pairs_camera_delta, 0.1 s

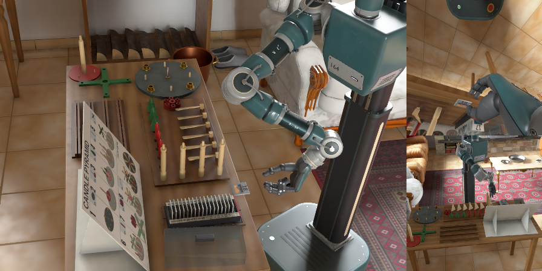R 201 138 1636, -99 15 5, 15 88 45, 24, tips 15 27 124, 24 66 125, 6 66 125, -10 40 66, -22 39 60. Base. Camera 1155, 5 -78 -63

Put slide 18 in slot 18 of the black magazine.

position x=-16 y=+7 z=+4 rotation rx=+8.6 ry=-6.3 rz=-5.8 grip=-1 thumb thumb_x=+0 thumb_y=+0 thumb_z=+0 index index_x=+0 index_y=+0 index_z=+1 ring ring_x=+0 ring_y=+0 ring_z=+1 little little_x=+0 little_y=+0 little_z=+0
